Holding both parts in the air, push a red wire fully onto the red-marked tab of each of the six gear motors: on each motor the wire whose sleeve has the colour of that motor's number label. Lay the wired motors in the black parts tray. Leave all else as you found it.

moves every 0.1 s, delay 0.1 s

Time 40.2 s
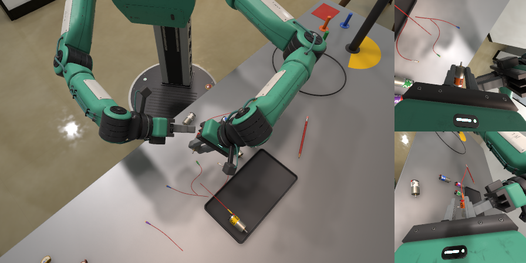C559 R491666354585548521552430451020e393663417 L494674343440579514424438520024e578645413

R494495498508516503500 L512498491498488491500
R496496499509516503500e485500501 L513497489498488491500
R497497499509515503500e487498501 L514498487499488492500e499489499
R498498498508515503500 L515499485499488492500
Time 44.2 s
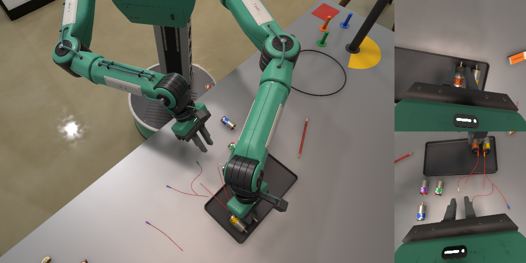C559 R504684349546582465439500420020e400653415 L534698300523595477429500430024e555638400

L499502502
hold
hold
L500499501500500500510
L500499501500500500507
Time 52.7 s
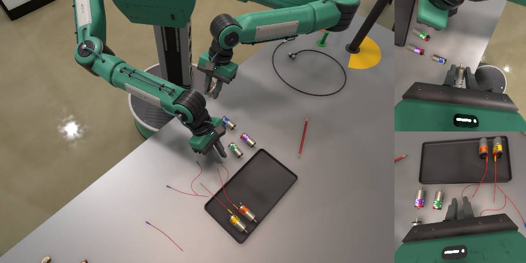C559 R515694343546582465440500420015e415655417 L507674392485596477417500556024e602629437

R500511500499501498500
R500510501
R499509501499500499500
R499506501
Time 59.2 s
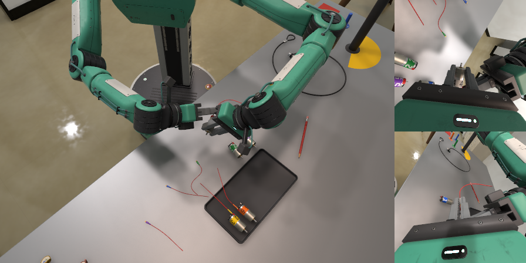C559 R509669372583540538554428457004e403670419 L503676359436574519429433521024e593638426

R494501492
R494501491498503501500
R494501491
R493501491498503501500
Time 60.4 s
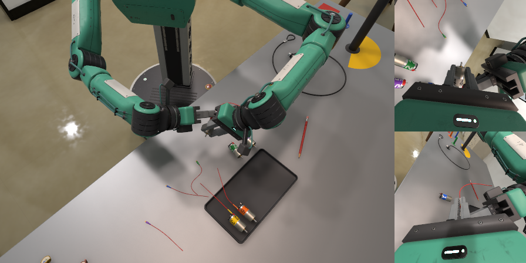C559 R508669370583542536555428457004e404668419 L503676359435574518429433520024e593638425

R499499503500501500500
R499499504500500500500
R500499505
R500499505501499499500
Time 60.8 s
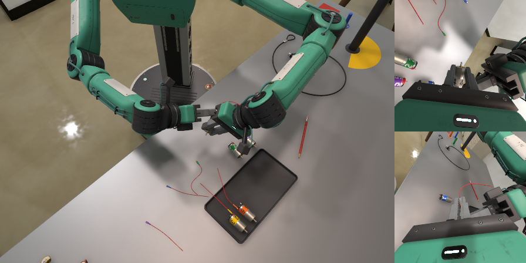C559 R508669371584541536554428457004e402668419 L503676360436574519429433521024e593638426

R500499504
hold
hold
R499499502500499500516
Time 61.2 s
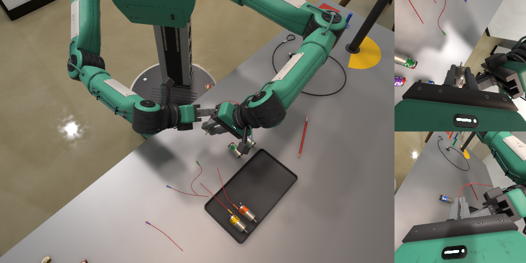C559 R509669371584540536554428456004e402669419 L503676360436574519429433521024e593638426

hold
R499499501
R499499501
hold
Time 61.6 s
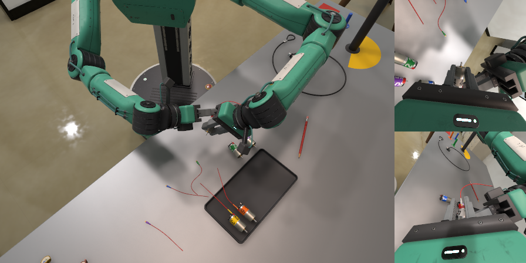C559 R508669371584540537554428456020e403669419 L503675360436574519429433521024e593638426

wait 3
R492496498500501501500 L504498502500499499500
R486493495501503501500 L508497502499498498500
R484493493503507503500 L510496499499494496500
R486494493506511506500 L511496494499490493500
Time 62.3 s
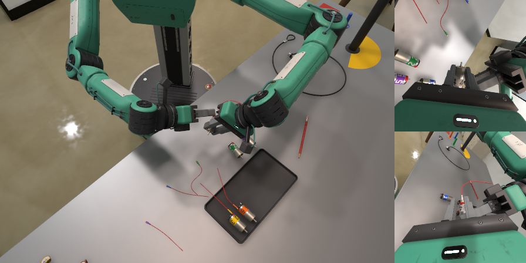C559 R506668370584541536554429455020e400668419 L505675360436575518428434520024e594637427

R487496492507514507500 L512497491499488491500
R489497492507515508500 L511497489498488491500
R489498492506514508500 L511498487498488491500
R489499491506514508500 L513499484499488491500e496489496
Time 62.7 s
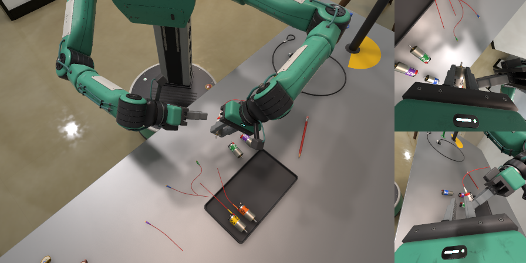C559 R500666366585547524550440438020e393667418 L510674356444582506418443508024e596635429

R489501489507515507500 L514499481499488491500e495489495
R488501488507515507500e488488497 L515499479498488490500
R488502487507515508500 L515501478498488490500
R488503486507515508500 L516501477498488491500
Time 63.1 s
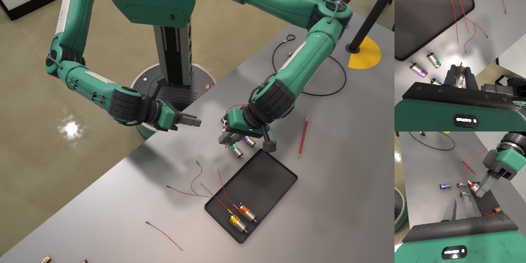C559 R496667361583555510541453422020e386663417 L517675347456590495411456493024e594630427

R488504485507514508500 L517503475498488491500
R488505484506514508500 L517503474499488491500
R487506483506515508500 L516503474499488491500
R487507482507514507500 L516504474498488491500
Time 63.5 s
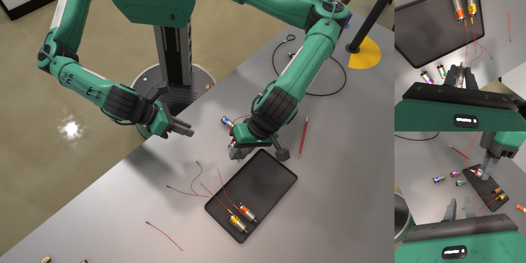C559 R491669354576565499527467410020e384658416 L524676336470595487408468477024e590628423

R487507482507514507500 L516505474498488491500
R488509481507515508500 L515506475498488490500
R488510481506515508500 L514506477498488490500
R488510481506514508500 L513506478498488491500
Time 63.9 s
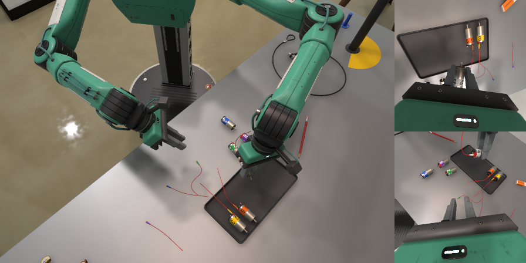C559 R485673345567573491509479403020e385653415 L532679324486597481410480461024e583627417

R488510481507514508500 L512508480498488491500
R489511481507515508500e518487498 L511508482498488491500
R489513482506515508500e521486496 L510509484498488491500
R489514483506514508500 L507509487498488491500
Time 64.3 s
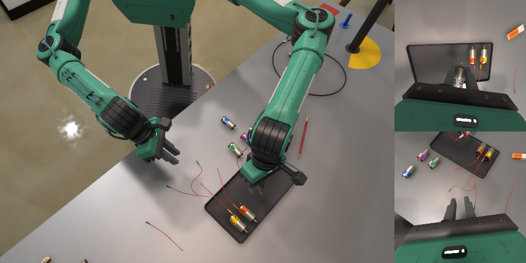C559 R481679336555582486489490401020e391648414 L537683314503597478417490445024e576626411

R490514484507514508500 L505509490499490491500
R491515485507514508500 L505509492499492493500
R492517486505513507500 L504511494499494496500
R493519488503510505500 L502512496499496498500
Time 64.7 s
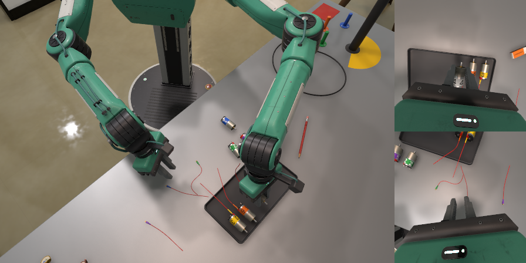C559 R476686328542590485469499405020e402644413 L541688308519596478426499433024e568627407

R495517493502506503500 L501509499
R496513498 L499506501500500499500
R498506501 L499502502
hold
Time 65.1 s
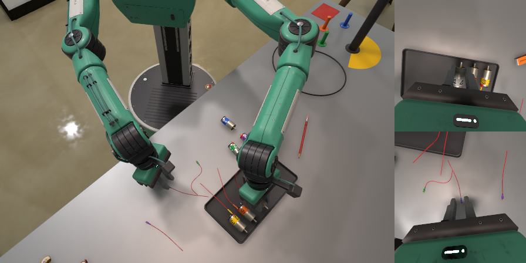C559 R475694323535592485459501409020e411644414 L542693307522595478428500430024e566629405

hold
hold
hold
hold
R498498503
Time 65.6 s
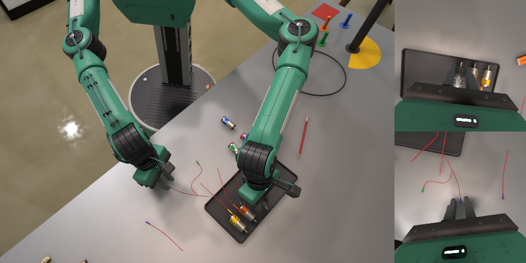C559 R475694323535592484459500409020e411644414 L541693307522595478428500430024e566629405

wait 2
R499499503
hold
L499499501
L500502501499500500500
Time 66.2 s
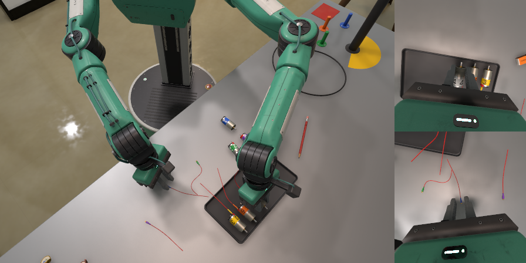C559 R474694323535592484459500409020e410644414 L541693307522595478428500430024e566629405

L500506501
L500509501
L499511501
L499510501
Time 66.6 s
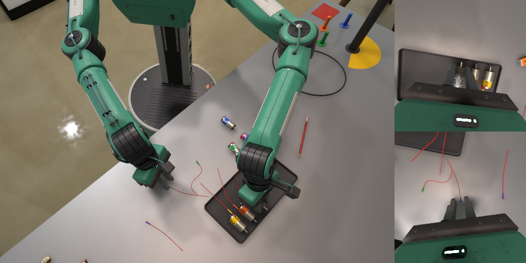C559 R474694323535592484459500409020e410644414 L542696307522595477428500430024e566631405

L499508501
L499504501
L499502502
hold
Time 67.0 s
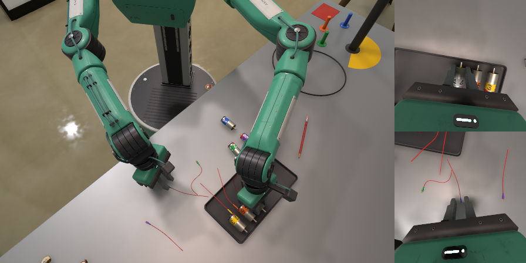C559 R474694323535592484459500409020e410644414 L542701307522595478428500430024e565633405

hold
hold
L500500501499500499510
L500500501499500499507
L500500501500500500500
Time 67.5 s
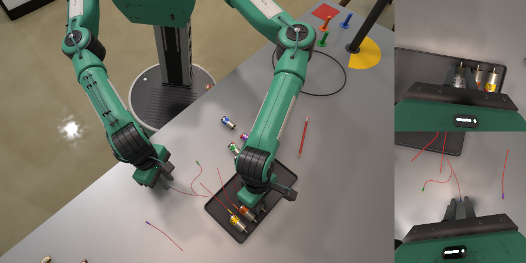C559 R474694323535592484459500409020e410644414 L541701307522595477428500430024e566633405

hold
hold
hold
hold
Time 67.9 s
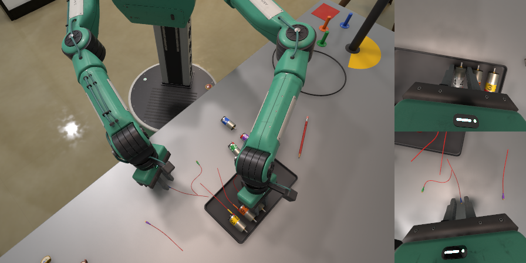C559 R474694323535592484459500409020e410644414 L542701307522595477428500430031e566633405

hold
hold
hold
hold
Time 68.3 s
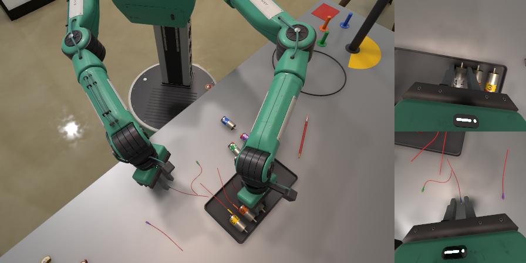C559 R474694323535592484459500409020e410644414 L542701307522595477428500430031e566633405

hold
hold
hold
hold
